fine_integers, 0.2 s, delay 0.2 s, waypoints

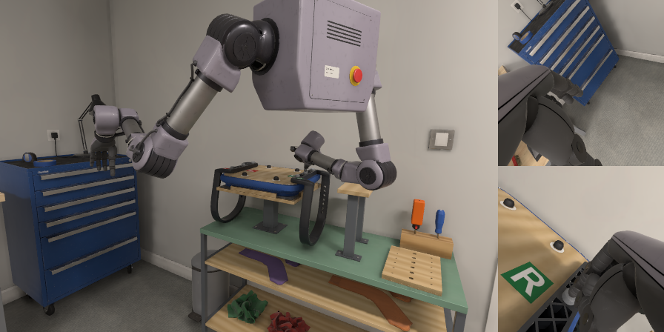R 375 -387 1033, 28 -22 -93, 61 -71 35, 0, tips 21 44 80, 20 47 125, 5 43 75, -11 40 66, -27 38 60. L 593 423 1065, 0 0 -100, -100 0 0, 96, tips 15 12 123, 26 -105 124, 5 -106 125, -16 -106 122, -40 -102 103. Base. Camera -519 555 1263, 81 -55 -17, -56 -83 2
37547,-38744,103299,26347,9942,2632,0,2076,4428,8037,2043,4747,12468,500,4322,7471,-1130,4007,6620,-2707,3772,5959,59262,42333,106514,22225,-22202,19,9600,1504,1200,12308,2592,-10544,12443,500,-10620,12530,-1612,-10637,12167,-3972,-10203,10318,0,0,0

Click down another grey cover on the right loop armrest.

37911,-38767,104903,26451,9957,2519,0,2078,4375,7981,2035,4759,12432,500,4271,7527,-1113,4009,6610,-2705,3773,5951,59234,42405,106582,22229,-22206,12,9600,1500,1194,12310,2592,-10540,12445,500,-10616,12531,-1612,-10637,12167,-3972,-10201,10319,1,3,0
